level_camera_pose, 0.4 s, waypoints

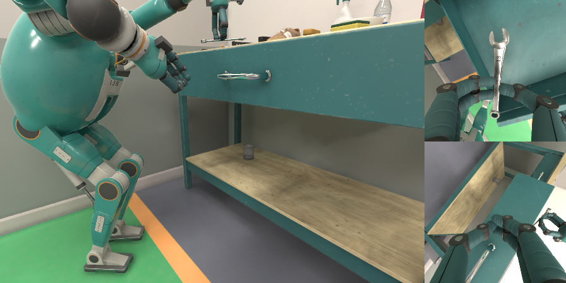R -73 21 565, 42 44 80, -25 -79 56, 0, tips 0 -6 144, 12 2 146, -12 2 146. L 33 -89 819, 4 100 8, 16 7 -98, 5, tips 0 14 130, 12 -9 131, -12 -9 131. Camera 599, -1 30 95, 100 3 0
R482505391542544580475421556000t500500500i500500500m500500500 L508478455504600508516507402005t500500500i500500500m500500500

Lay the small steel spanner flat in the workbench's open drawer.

Rt500501500i500499500m500499500 L515493447502600499517499401000t500492496i500508495m500507495
